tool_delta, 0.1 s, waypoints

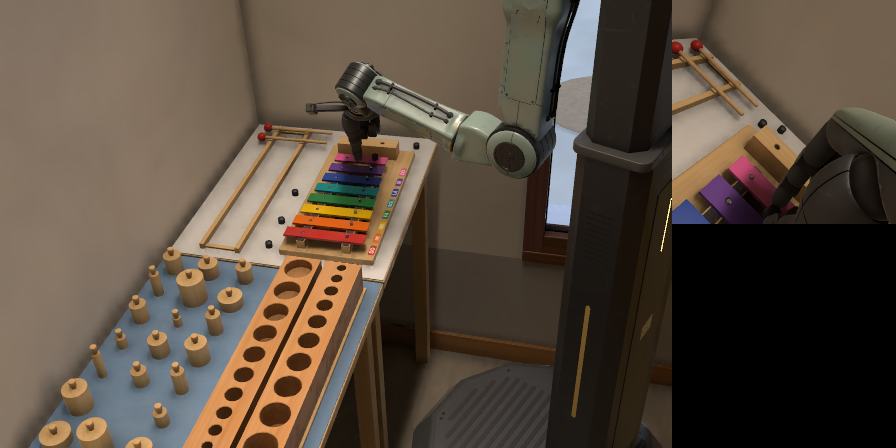R -29 984 1588, 0 100 2, 8 -2 100, 1, tips 20 41 148, 22 70 150, 8 53 86, -14 48 76. Base. Camera 1814, -5 60 80, 100 8 0

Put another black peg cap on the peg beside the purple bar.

R473488511500499500499t500503499i500497499m500500501r500500500 B501500500
